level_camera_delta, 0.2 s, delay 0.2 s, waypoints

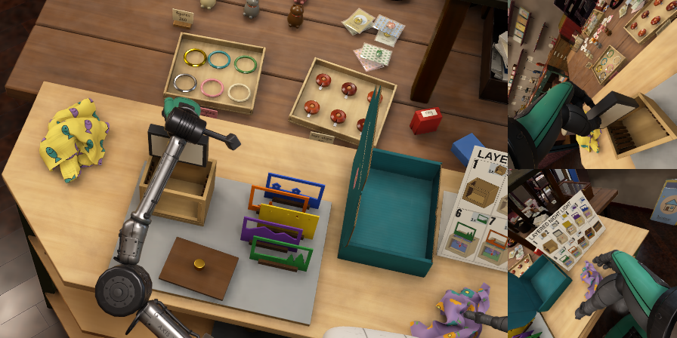R 575 1395 613, -39 65 65, 92 31 24, 96, tips 15 -12 123, 21 106 124, 4 106 125, -13 107 122, -28 104 102. L -33 1457 1030, -25 97 7, -18 2 -98, 9, tips 15 -30 124, 16 -63 125, 6 -45 63, -10 -43 56, -22 -42 51. Base. Camera 1694, 7 84 54, 100 -9 0

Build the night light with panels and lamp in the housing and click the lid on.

R500500500 L505504500501501500491t501489497i501510497m500501501r500500500l500500500 B500500500
